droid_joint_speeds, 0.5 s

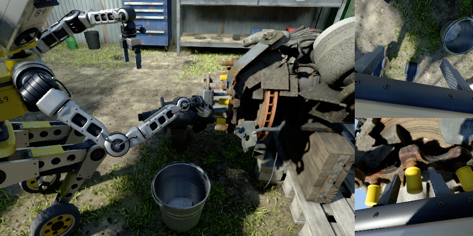R joints 33 33 -4 76 4 -31 100, 677 -475 632, 94 -30 -14, -21 -23 -95, 55. L joints 116 -5 -95 58 -65 97 -117, 461 -68 742, 0 0 -100, 0 -100 0, 110. Torso joints 26. Camera 5 -991 1096, 51 65 -56, 78 -62 0

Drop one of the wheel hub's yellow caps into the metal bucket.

[0.00, -0.01, 0.01, 0.00, -0.02, -0.01, 0.00, 1.00, 0.00, 0.00, 0.00, 0.00, 0.00, 0.00, 0.00, 0.00, 0.000]
